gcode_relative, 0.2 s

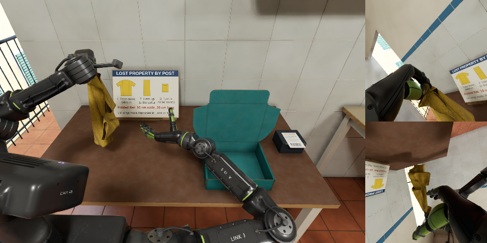R 487 -169 1118, 80 45 41, -20 83 -52, 96, tips 15 -12 123, 21 106 124, 4 106 125, -13 107 122, -28 104 102. L 582 80 1273, 59 25 -77, -71 -29 -64, 0, tips 9 -57 116, 23 -49 122, 3 -64 127, -13 -53 122, -27 -55 109. Base. Camera -139 -280 1572, 80 2 -60, 2 -100 -1

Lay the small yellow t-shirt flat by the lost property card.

T1 G91 G1 X-0.1 Y32.4 Z-19.7 A-14.5 B-9.2 C4.2 S96.0
T2 G91 G1 X-0.2 Y0.0 Z-0.4
